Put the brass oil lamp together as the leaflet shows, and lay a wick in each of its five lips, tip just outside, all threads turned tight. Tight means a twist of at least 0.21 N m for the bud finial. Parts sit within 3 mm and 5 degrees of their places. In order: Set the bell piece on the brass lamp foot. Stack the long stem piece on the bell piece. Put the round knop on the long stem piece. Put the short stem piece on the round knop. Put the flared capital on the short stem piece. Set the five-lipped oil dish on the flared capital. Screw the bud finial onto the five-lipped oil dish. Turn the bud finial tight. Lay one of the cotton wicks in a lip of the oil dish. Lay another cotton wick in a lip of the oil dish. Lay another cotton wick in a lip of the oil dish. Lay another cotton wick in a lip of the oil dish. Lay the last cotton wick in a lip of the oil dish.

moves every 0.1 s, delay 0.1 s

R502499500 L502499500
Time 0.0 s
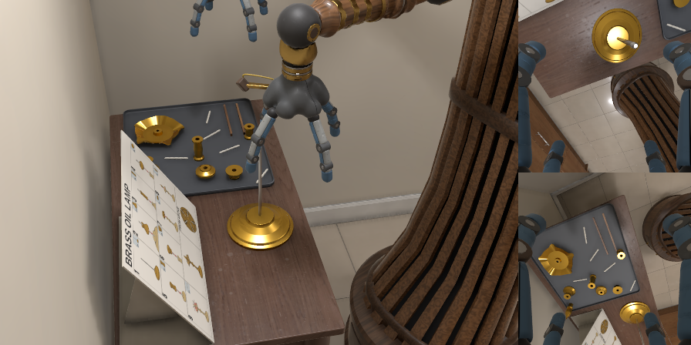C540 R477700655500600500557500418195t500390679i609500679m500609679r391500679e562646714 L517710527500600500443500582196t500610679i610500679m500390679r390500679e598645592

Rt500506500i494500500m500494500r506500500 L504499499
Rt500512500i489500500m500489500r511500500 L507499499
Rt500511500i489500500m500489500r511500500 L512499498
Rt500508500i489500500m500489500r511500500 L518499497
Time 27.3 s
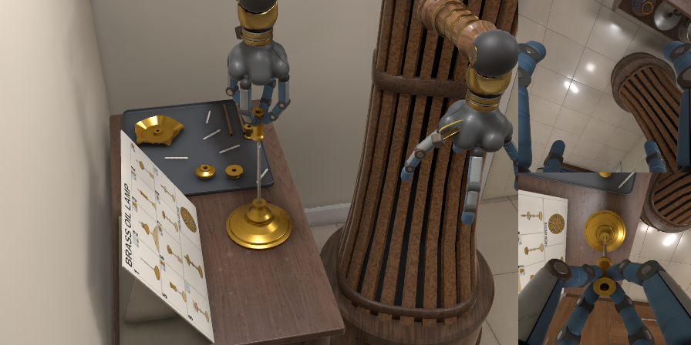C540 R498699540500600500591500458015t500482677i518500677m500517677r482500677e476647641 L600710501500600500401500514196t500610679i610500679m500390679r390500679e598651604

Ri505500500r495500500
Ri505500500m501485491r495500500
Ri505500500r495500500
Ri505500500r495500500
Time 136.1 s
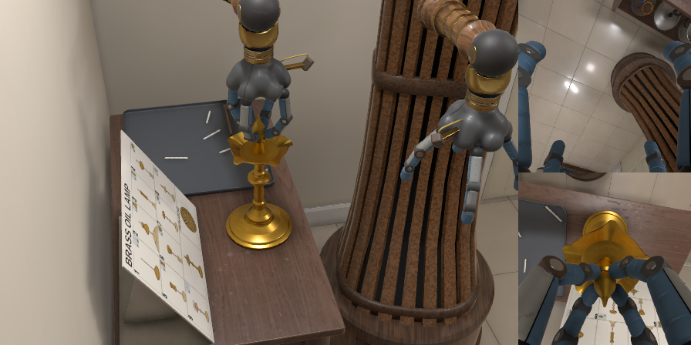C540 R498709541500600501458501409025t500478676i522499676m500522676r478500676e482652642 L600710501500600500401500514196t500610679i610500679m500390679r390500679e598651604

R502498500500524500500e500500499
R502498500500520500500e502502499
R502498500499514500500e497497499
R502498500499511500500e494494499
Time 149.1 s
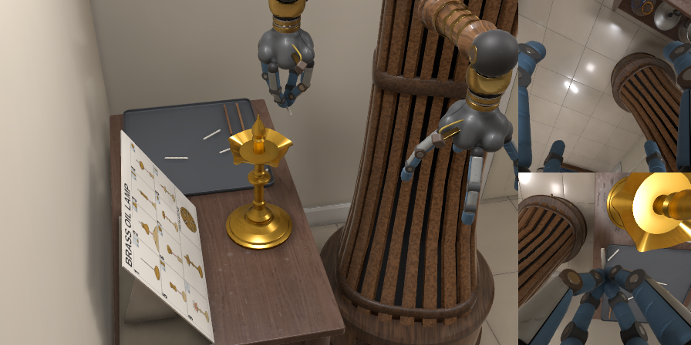C540 R513706569500600500413500550000t500491680i509498680m499509680r490501680e527671665 L600710501500600500401500514196t500610679i610500679m500390679r390500679e598651604

R503494475499498500500e464495478
R503494472499498500500e466495473
R503493471499498500500e469495471
R503493472499498500500e473495470
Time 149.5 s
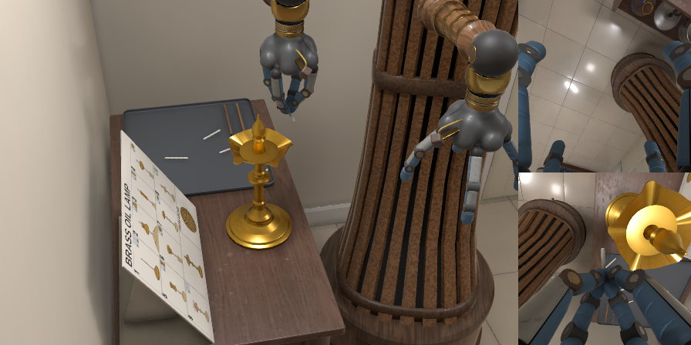C540 R514704557500600500412500547000t500491680i509498680m499509680r490501680e511669655 L599710501500600500401500514196t500610679i610500679m500390679r390500679e598651604

R502494470499498500500e476495467
R500495466499497501500e478495463
R499495463499497501500e481495461
R499496461499497500500e485496460
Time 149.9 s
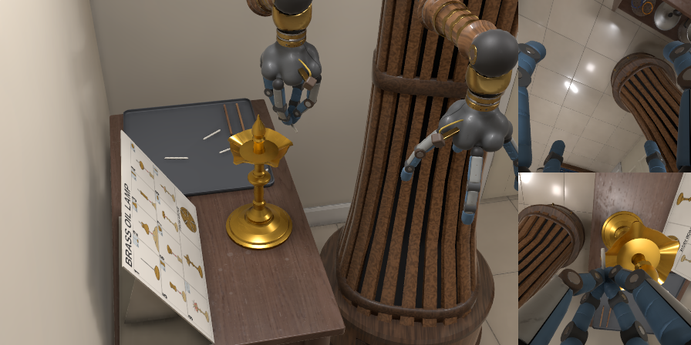C540 R514701543500600501410500544000t500491680i509498680m499509680r490501680e500668639 L600710501500600500401500514196t500610679i610500679m500390679r390500679e598651604

R497497459499496500500e487496459
R494498459499496500500e486493461
R491502473499496501500e481487478
R488507492498496501500e475481500
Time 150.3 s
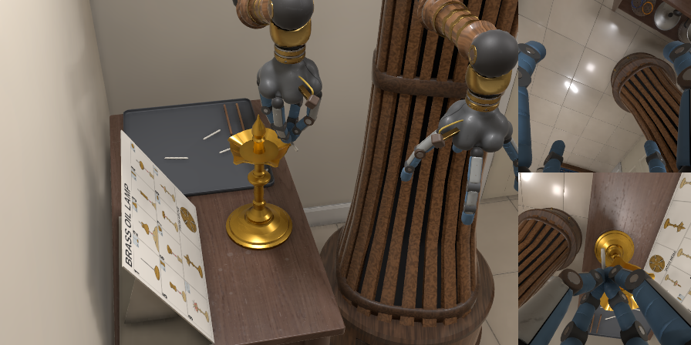C540 R513700525501600501408500539000t500491680i509498680m499509680r490501680e494665620 L600710501500600500401500514196t500610679i610500679m500390679r390500679e598651605

R483514513498496501500e468473522
R481519527499496500500e472473535
R485522526e487486531
R492521516e500498520
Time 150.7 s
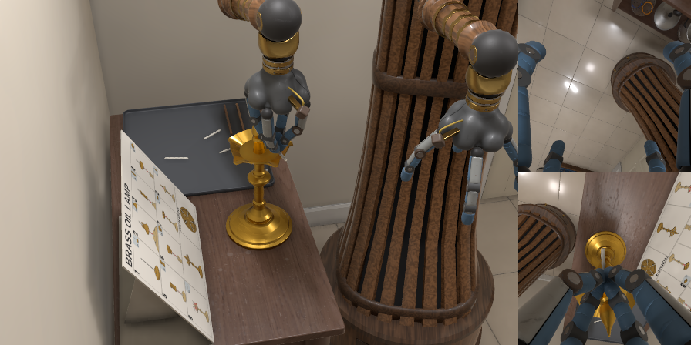C540 R506707527499600500406499534000t500491680i509498680m499509680r490501680e482655626 L600710501500600500401500514196t500610679i610500679m500390679r390500679e598651605

R498513506
hold
R502500501
hold
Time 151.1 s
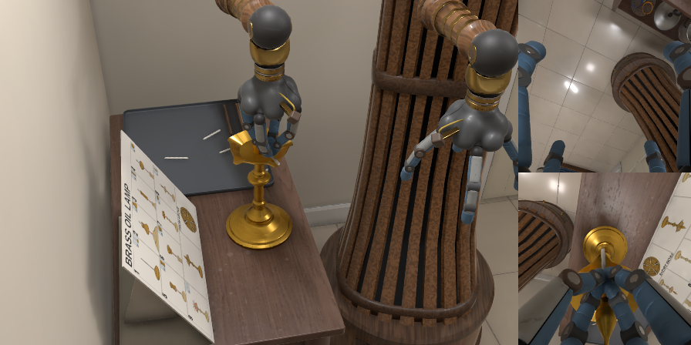C540 R503713531500600500406500533000t500491680i509498680m499509680r490501680e483655632 L600710501500600500401500514196t500610679i610500679m500390679r390500679e598651604

hold
hold
R501498502
R502498502
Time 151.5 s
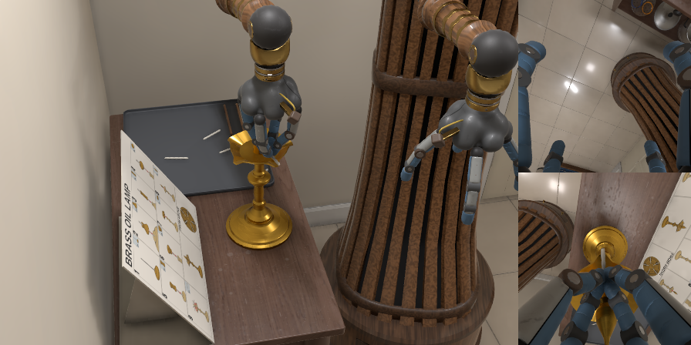C540 R503713531500600500406500533000t500491680i509498680m499509680r490501680e483655632 L600710501500600500401500514196t500610679i610500679m500390679r390500679e598651605

R502499502
hold
hold
R501502502500499500500
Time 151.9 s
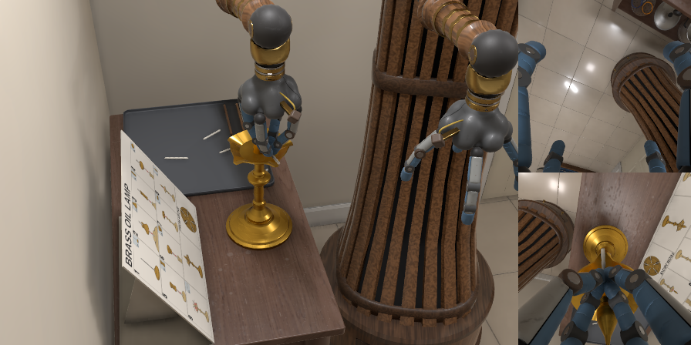C540 R503713531500600500406500533000t500491680i509498680m499509680r490501680e483655632 L600710501500600500401500514196t500610679i610500679m500390679r390500679e598651604

R500505502
R500505502
R501504502
R501502501
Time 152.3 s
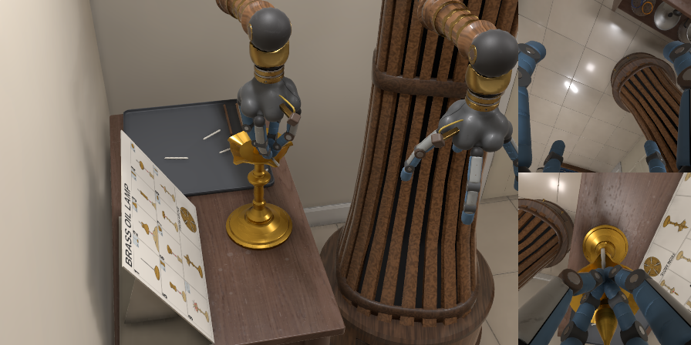C540 R503714531500600500405500532000t500491680i509498680m499509680r490501680e483655633 L600710501500600500401500514196t500610679i610500679m500390679r390500679e598651605

hold
hold
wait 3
R502500501
hold
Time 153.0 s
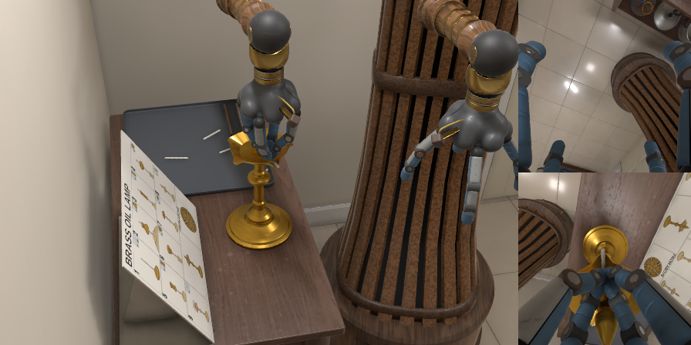C540 R503715531500600500405500532000t500491680i509498680m499509680r490501680e483655633 L600710501500600500401500514196t500610679i610500679m500390679r390500679e598651604

R502499500
hold
hold
R501499502
hold
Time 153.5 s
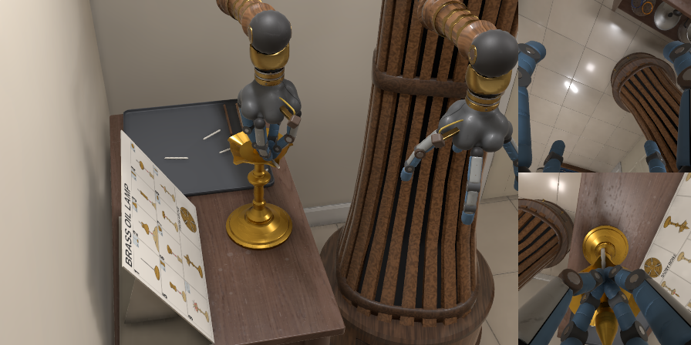C540 R503715531500600500405500533000t500491680i509498680m499509680r490501680e483655633 L600710501500600500401500514196t500610679i610500679m500390679r390500679e598651604

R501499502
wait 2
R501499501
Rm501482489
Rt500508495i488502492m501488492r513499492
Rt500499497i499502496m501499496r502499496
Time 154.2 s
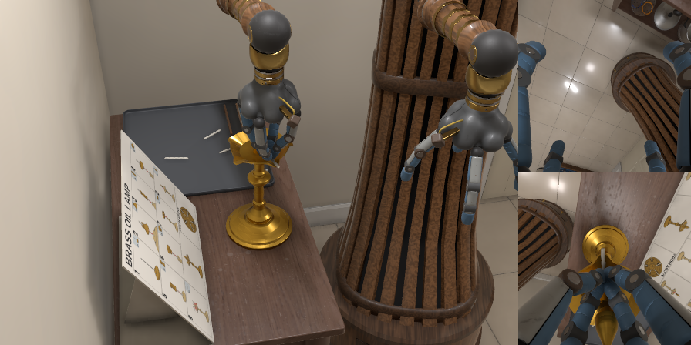C540 R503715532500600500405500532000t500491680i509498680m499509680r490501680e483655633 L600710501500600500401500514196t500610679i610500679m500390679r390500679e598651604

Rt500491500i507502498m501507498r494499498
R501497501t500493500i507501500m501507499r494499499
R503489499
R505481495500499500500i503500501r497500501e494496489
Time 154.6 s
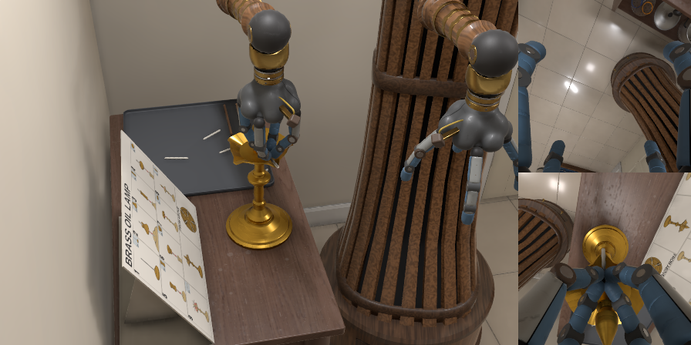C540 R503715532500600500405500532010t500484679i514500678m500514678r486500678e483655633 L600710501500600500401500514196t500610679i610500679m500390679r390500679e598651604

R512477483500496500500e491495476
R519476472500493500500m500501500r499500500e492495462
R526477466500490500500e493494453
R529480466500487500500e493492453
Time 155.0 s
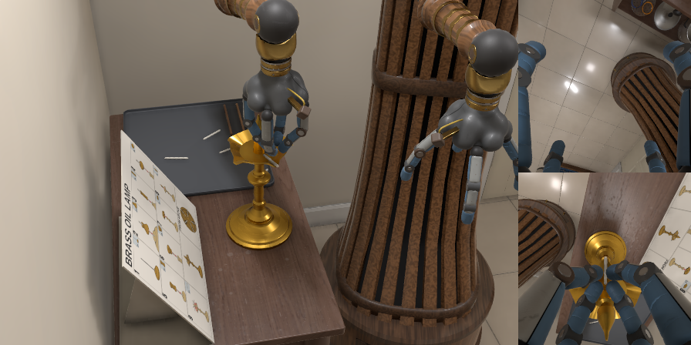C540 R508706524500600500404500527014t500483679i517500679m500517679r483500679e481654623 L600710501500600500401500514196t500610679i610500679m500390679r390500679e598651604

R526484482500485500500
R519488504499483500500
R512493530499481500500
R505497549499480500500e488489541
